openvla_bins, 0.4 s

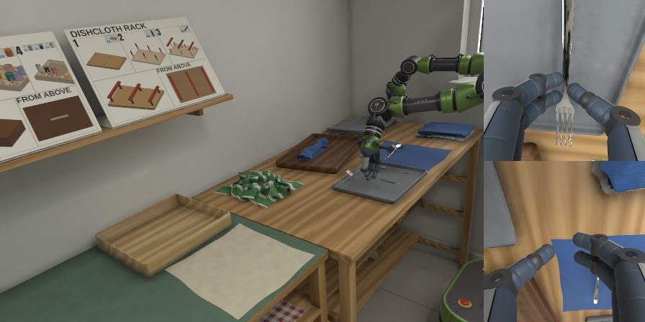R 731 -226 1800, 14 93 34, 69 15 -71, 20, tips 0 -19 146, 12 18 146, -12 18 146. L 464 50 1376, 10 92 38, -68 34 -65, 4, tips 0 11 145, 12 -10 147, -12 -9 146. Base. Camera 635, -12 -93 -35

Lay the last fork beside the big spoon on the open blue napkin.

128 128 128 128 128 128 41 128 128 128 128 128 128 128 128 128 129 126 130 128 131 129 0 128 128 128 128 129 127 128 128 128 128 128 128
